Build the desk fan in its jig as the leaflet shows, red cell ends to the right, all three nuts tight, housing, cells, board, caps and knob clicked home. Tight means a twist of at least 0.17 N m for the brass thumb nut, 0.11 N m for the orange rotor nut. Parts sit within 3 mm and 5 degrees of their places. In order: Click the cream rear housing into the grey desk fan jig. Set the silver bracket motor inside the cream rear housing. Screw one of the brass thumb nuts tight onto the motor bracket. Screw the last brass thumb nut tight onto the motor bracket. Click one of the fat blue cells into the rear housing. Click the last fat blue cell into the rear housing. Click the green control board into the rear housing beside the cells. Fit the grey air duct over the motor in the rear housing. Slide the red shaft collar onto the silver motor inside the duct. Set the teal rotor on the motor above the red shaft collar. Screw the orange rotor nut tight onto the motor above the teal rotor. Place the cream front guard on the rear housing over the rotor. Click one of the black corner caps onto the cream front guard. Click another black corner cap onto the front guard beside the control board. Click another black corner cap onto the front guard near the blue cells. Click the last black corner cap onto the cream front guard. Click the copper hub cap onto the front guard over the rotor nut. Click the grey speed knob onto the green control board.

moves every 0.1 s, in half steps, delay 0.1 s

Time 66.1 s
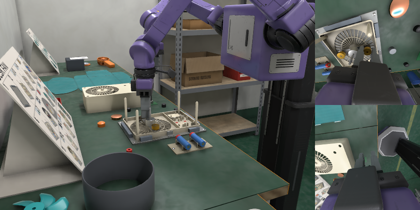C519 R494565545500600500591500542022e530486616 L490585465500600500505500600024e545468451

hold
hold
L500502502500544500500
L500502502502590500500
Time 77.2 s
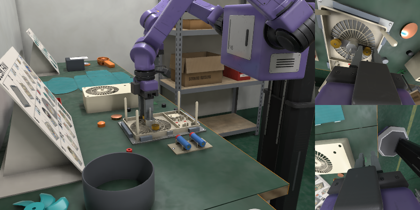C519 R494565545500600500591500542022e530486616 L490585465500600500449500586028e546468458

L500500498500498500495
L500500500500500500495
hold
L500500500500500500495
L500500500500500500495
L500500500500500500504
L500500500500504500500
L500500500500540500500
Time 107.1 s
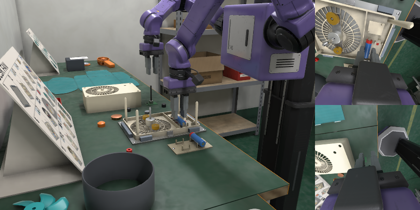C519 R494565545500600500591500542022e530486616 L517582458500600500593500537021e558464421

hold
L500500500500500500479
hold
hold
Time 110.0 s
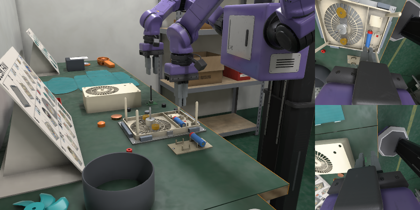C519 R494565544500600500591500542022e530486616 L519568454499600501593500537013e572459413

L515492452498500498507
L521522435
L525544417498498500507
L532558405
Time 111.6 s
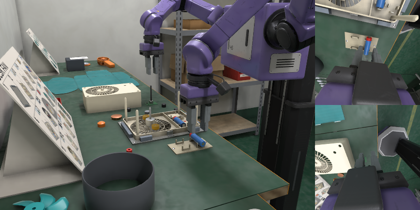C519 R494565545500600500591500542022e530486616 L528582426500600500593500537030e580468398

L500534500
L500524500
L500514500
hold
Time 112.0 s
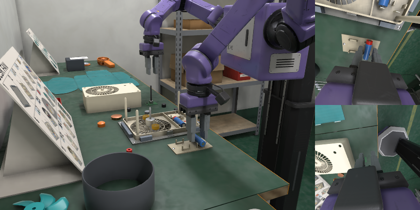C519 R494565544500600500591500542022e530486616 L528587426500600499593500538030e576469399

L500502500
L500500500500500500470
hold
hold
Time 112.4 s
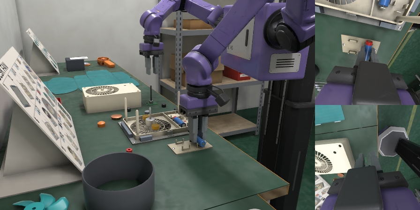C519 R494565544500600500591500542022e530486616 L528588426500600499593500538016e576469399

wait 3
L500478500e522496493
L501452504
L500418518
L497396538
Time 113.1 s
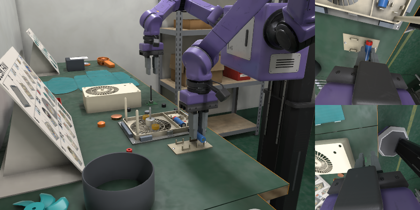C519 R494565544500600500591500542022e530486616 L528581426500600500593500538016e581467399

L493392566
L490400588e518458539
L491416603
L490430606
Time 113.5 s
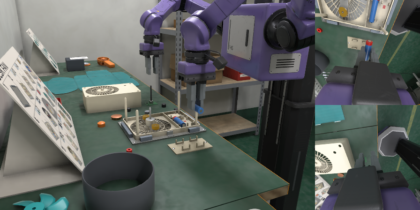C519 R494565545500600500591500542022e530486616 L526563440500600499593501538016e585459406

L493452595
L494472581
L494496570
L494518564502502500500
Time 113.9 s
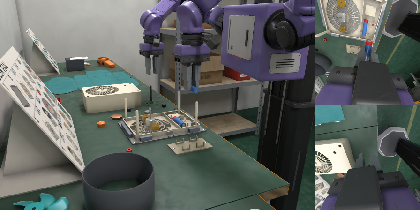C519 R494565545500600500591500542022e530486616 L525557454500600499593500538016e581455414

L495548550
L497576532e434512528
L499594514
L501598504
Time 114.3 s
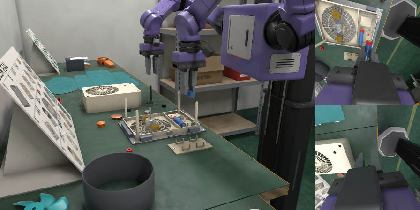C519 R494565545500600500591500542022e530486616 L524568461500600499593500537016e570456420

L500588500
L502570500
L500544500
hold
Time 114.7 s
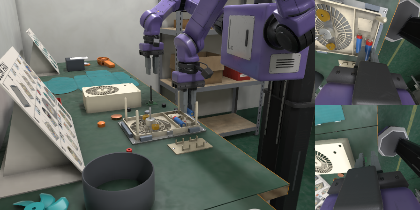C519 R494565545500600500591500542022e530486616 L524581461500600500593500537016e561459425

hold
hold
L502508498
L502516498502498500500
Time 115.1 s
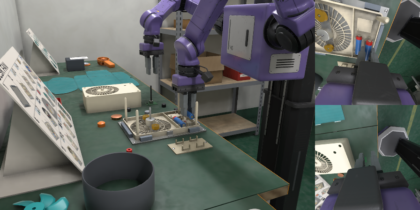C519 R494565544500600500591500542022e530486616 L524582461500600500593500537016e560460426

L502520498
L500516500
L500514500500500500500
L500512500
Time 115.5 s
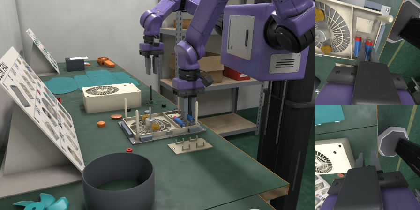C519 R494565544500600500591500542022e530486616 L525585461500600500593500538016e558461427

hold
L500504500
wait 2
L500502500500500500510
L500502500500500500505
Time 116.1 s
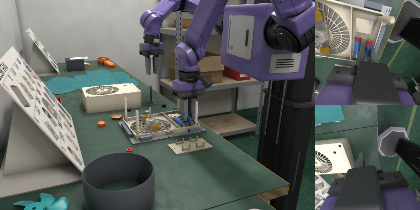C519 R494565545500600500591500542022e530486616 L524586461500600500593500538016e557461427

hold
hold
L500496500
L500488500
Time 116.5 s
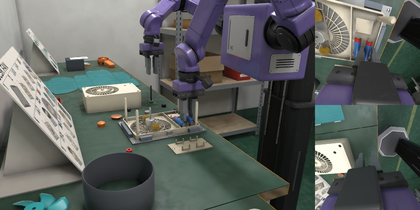C519 R494565545500600500591500542022e530486616 L524586461500600500593500538021e557461427

L500480500
L500478500
L500482500
hold
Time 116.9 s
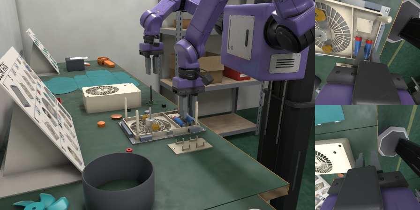C519 R494565544500600500591500542022e530486616 L524583461500600500593500538021e560460426

hold
hold
L502500500500500500479
hold
hold
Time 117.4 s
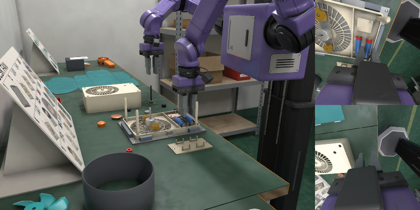C519 R494565545500600500591500542022e530486616 L524582461500600500593500538000e560460426

hold
hold
L500508500
L500516500
L500520500
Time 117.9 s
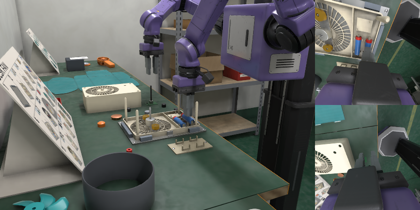C519 R494565544500600500591500542022e530486616 L525583461500600500593500538000e559460426

L500518500
L500518500
L500520500
L500518500500500498500
